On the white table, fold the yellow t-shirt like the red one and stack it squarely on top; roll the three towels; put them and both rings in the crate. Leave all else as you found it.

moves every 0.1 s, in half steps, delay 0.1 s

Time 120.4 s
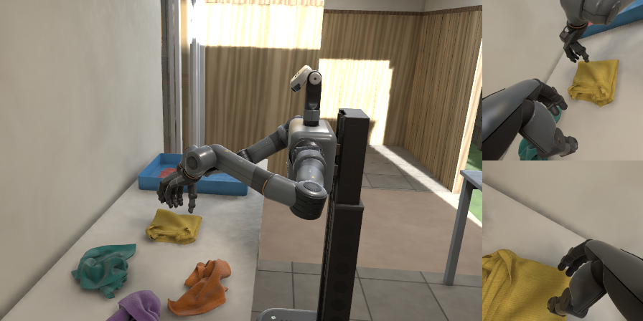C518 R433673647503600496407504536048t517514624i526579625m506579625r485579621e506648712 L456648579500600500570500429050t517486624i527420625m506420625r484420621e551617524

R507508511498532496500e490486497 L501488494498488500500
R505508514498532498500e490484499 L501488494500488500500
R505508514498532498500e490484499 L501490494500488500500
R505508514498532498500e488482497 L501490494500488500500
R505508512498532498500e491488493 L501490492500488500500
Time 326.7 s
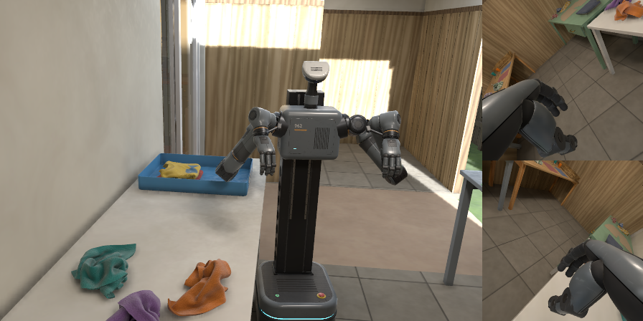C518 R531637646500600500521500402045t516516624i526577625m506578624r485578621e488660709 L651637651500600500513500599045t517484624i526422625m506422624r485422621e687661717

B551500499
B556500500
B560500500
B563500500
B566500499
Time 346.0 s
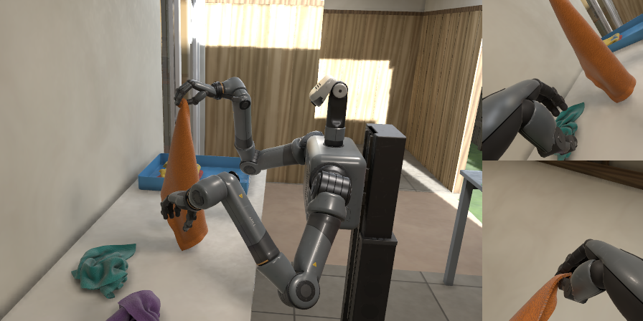C518 R449567614430564468442423474000t516549619i524557625m506552623r487550621e515636670 L459640534478594527560534428045t517484624i526422625m506422624r485422621e543666487

hold
hold
hold
hold
hold
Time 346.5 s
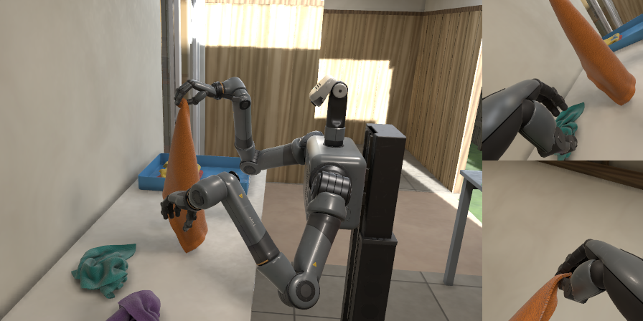C518 R449567614430564468442423474000t516549619i524557625m506552623r487550621e515636670 L459640534478594527560534428045t517484624i526422625m506422624r485422621e543666487

hold
hold
hold
hold
hold
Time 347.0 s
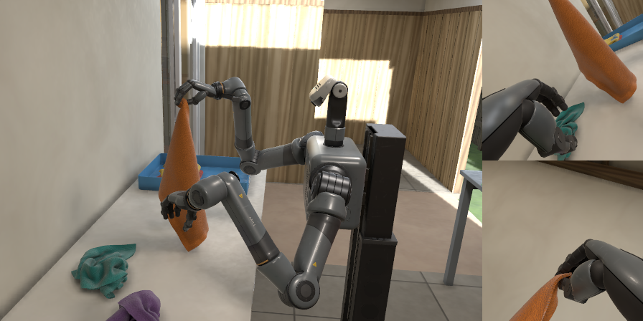C518 R449567614430564468442423474000t516549619i524557625m506552623r487550621e515636670 L459640534478594527560534428045t517484624i526422625m506422624r485422621e543666487

hold
hold
hold
hold
hold
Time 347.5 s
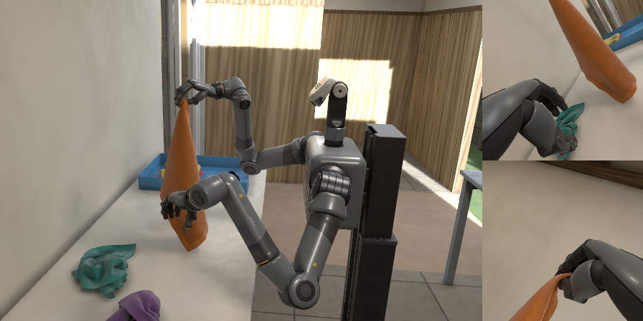C518 R449567614430564468442423474000t516549619i524557625m506552623r487550621e515636670 L459640534478594527560534428045t517484624i526422625m506422624r485422621e543666487

hold
hold
hold
hold
hold
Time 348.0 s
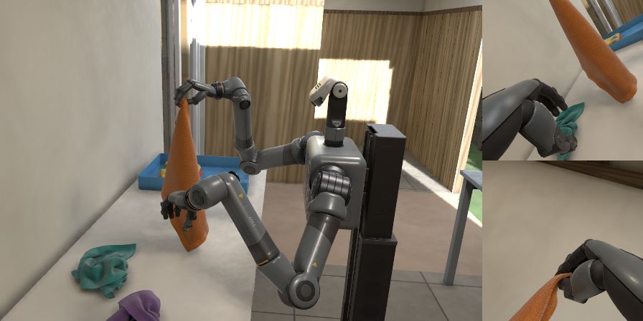C518 R449567614430564468442423474000t516549619i524557625m506552623r487550621e515636670 L459640534478594527560534428045t517484624i526422625m506422624r485422621e543666487

hold
hold
hold
hold
hold
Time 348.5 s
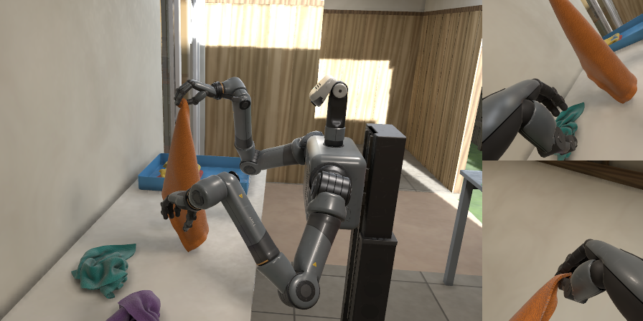C518 R449567614430564468442423474000t516549619i524557625m506552623r487550621e515636670 L459640534478594527560534428045t517484624i526422625m506422624r485422621e543666487

hold
hold
hold
hold
hold
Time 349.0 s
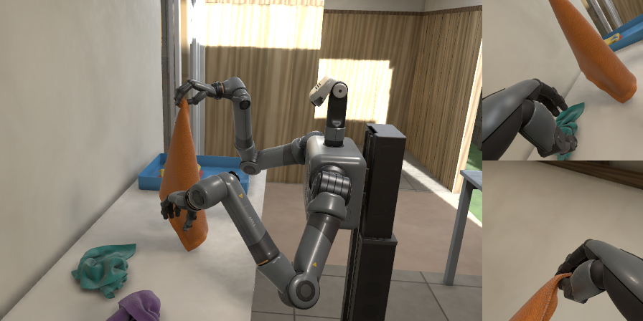C518 R449567614430564468442423474000t516549619i524557625m506552623r487550621e515636670 L459640534478594527560534428045t517484624i526422625m506422624r485422621e543666487

hold
hold
hold
hold
hold
hold
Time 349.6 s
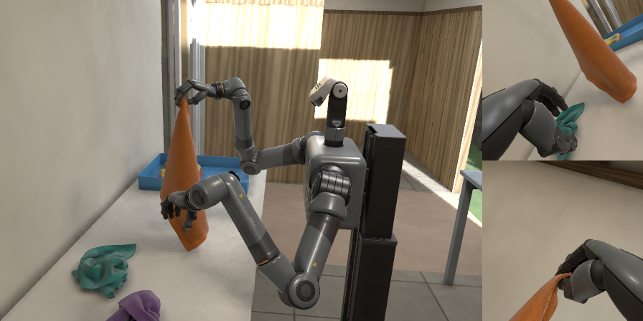C518 R449567614430564468442423474000t516549619i524557625m506552623r487550621e515636670 L459640534478594527560534428045t517484624i526422625m506422624r485422621e543666487

hold
hold
hold
hold
hold
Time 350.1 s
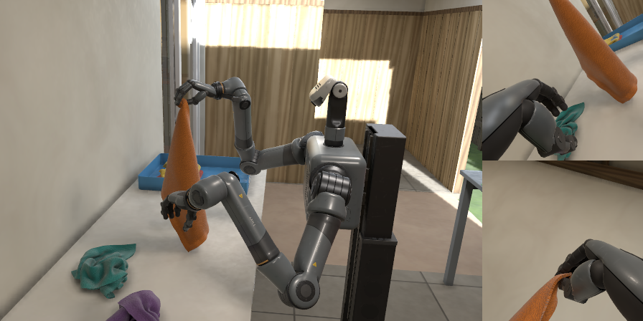C518 R449567614430564468442423474000t516549619i524557625m506552623r487550621e515636670 L459640534478594527560534428045t517484624i526422625m506422624r485422621e543666487

hold
R500468504500512500500
R499436508500522500500
R499420508500528500500
R499428508500528500500
R497452508500530502500
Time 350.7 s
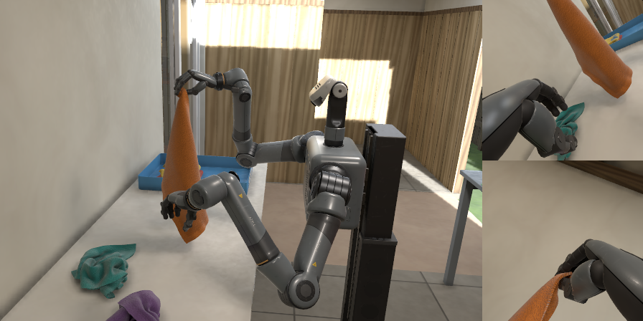C518 R448557615427564478438423482000t516549619i524558625m506552623r487550621e511625669 L459640534478594527560534428045t517484624i526422625m506422624r485422621e543666487

R495480509500532500500
R495494509500532500500
R495496507500534500500
R495496507500534500500m500494497
R497496506500532500500
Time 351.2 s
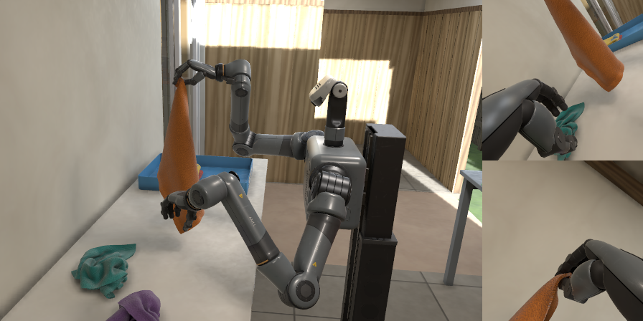C518 R447550618423564500436423500000t516550619i524557625m506552623r487550621e507614666 L459640534478594527560534428045t517484624i526422625m506422624r485422621e543666487

R497496506500532500500
R495496507500532500500
R493496507500532500500
R493496507500534500500
R495496507500534500500
